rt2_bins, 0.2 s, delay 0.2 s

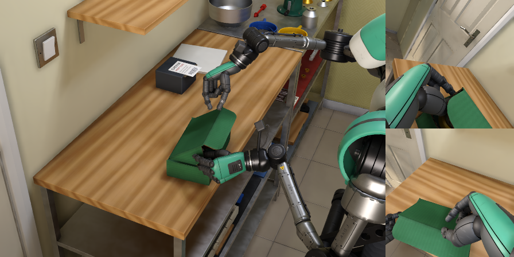R 530 -25 1017, -17 48 -86, 98 12 -13, 4, tips 15 33 124, 16 60 125, 6 43 75, -10 40 66, -21 39 59. L 515 117 932, 93 -24 -27, -25 -97 1, 0, tips 16 -37 124, 18 -52 125, 6 -45 63, -10 -43 56, -22 -42 51. Base. Camera 60 1159 1863, 33 -73 -59, -90 -43 2

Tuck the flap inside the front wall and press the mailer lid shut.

0 124 129 116 128 118 128 194 128 128 128 128 128 128 128 128 128 128 128 128 128 128 128 128 128 128 128 128 128 255 128 128 128 128 128 128 128 128 128 128 128 128 128 128 128 128 128 128
